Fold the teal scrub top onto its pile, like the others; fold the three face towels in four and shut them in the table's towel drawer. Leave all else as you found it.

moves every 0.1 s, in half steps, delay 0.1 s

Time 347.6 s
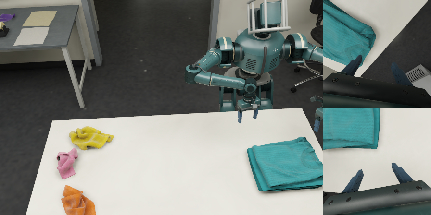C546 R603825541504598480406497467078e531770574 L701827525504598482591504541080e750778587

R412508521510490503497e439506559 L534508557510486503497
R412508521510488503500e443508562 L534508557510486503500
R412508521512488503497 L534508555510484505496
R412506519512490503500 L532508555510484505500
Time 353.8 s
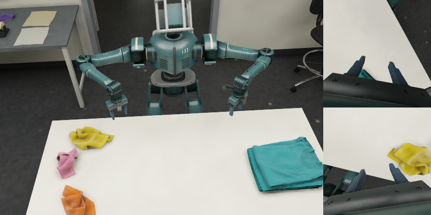C546 R426830560500600500414500449067e376777616 L590831562500600500576500566066e637780621

B496458500
B497458500
B497458500
B497458500
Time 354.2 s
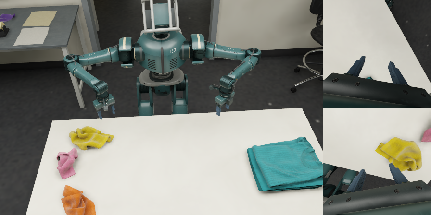C546 R408830561500600500414500449067e358777618 L573831563500600500576500566066e619780622

B496458500
B496459500
B496460499
B497460500
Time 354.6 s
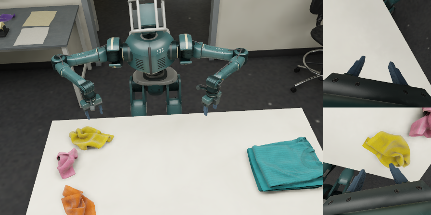C546 R390830562500600500414500449067e340777619 L555831565500600500576500566066e602780623

B497461500
B497461500
B497462499
B497462500
